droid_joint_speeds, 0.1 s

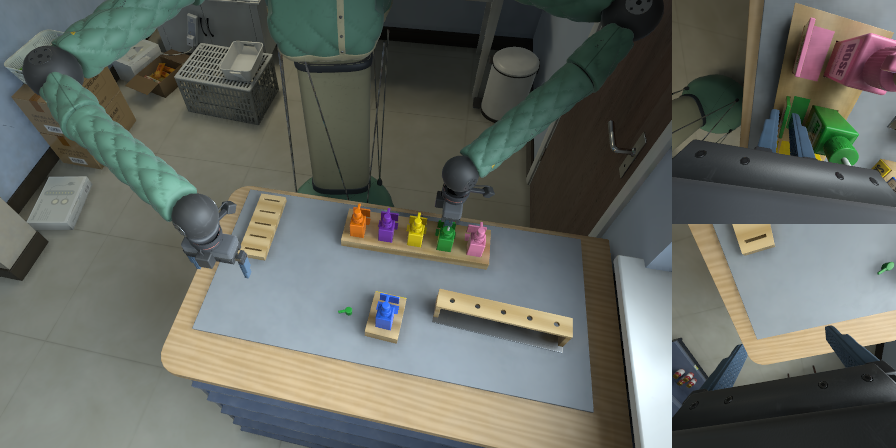R joints 84 43 -96 94 -95 81 -117, 834 -219 230, 0 0 -100, 20 98 0, 110. L joints 88 61 -123 117 70 -60 -40, 599 344 68, 0 0 -100, 98 -20 0, 16. Torso joints 888. Base. Camera 1351 106 1159, -56 -6 -82, -3 100 -5

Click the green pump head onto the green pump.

[0.00, 0.00, 0.00, 0.01, 0.00, 0.00, 0.00, 0.00, 0.35, 0.14, 0.03, 0.24, 0.24, -0.26, -0.06, 0.86, -0.002, 0.000, 0.000, 0.00]
